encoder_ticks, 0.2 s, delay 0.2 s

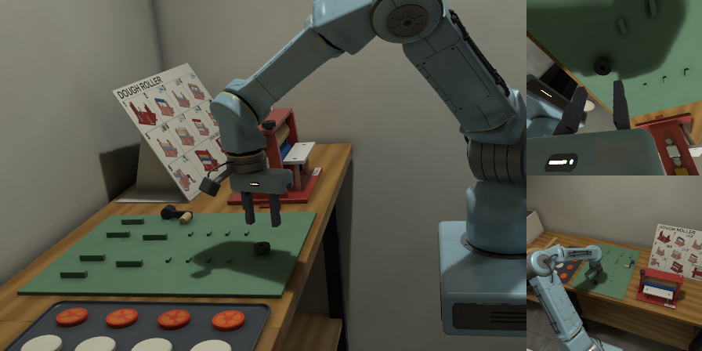R joints -62 41 -61 110 26 66 67, 499 159 71, 0 0 -100, 96 -27 0, 40. Torso joints 497. Base. Camera 189 1203 469, 25 -93 -29, -97 -23 -11
1342,2520,1350,3299,2344,2799,2815,40,497,0,0,2048

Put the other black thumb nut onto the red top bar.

1344,2532,1370,3303,2365,2779,2801,40,497,0,0,2048
